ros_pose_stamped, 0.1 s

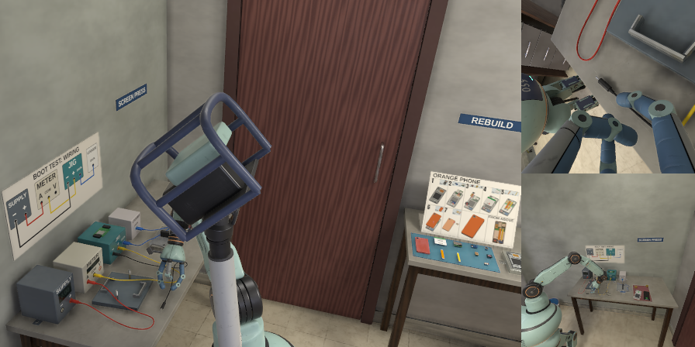R 304 -307 855, -6 63 -77, 8 -77 -64, 29, tips 0 25 111, 18 10 147, -18 10 147. Base. Camera -250 989 2006, 17 -88 -43, -97 -22 8
pose: {position: {x: 0.3041, y: -0.3072, z: 0.8555}, orientation: {x: -0.940, y: -0.048, z: 0.013, w: 0.338}}
gripper: {position: 0.0286}
thumb: {thumb_x: 0.0000, thumb_y: 0.0254, thumb_z: 0.1111}
index: {index_x: 0.0179, index_y: 0.0105, index_z: 0.1468}
middle: {middle_x: -0.0180, middle_y: 0.0104, middle_z: 0.1468}
base: {forward: 0.0000, left: 0.0000, turn_left: 0.000}

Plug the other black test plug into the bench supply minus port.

pose: {position: {x: 0.3031, y: -0.2896, z: 0.8427}, orientation: {x: -0.940, y: -0.048, z: 0.013, w: 0.338}}
gripper: {position: 0.0287}
thumb: {thumb_x: 0.0000, thumb_y: 0.0259, thumb_z: 0.1104}
index: {index_x: 0.0178, index_y: 0.0105, index_z: 0.1468}
middle: {middle_x: -0.0179, middle_y: 0.0104, middle_z: 0.1469}
base: {forward: 0.0001, left: 0.0000, turn_left: 0.000}
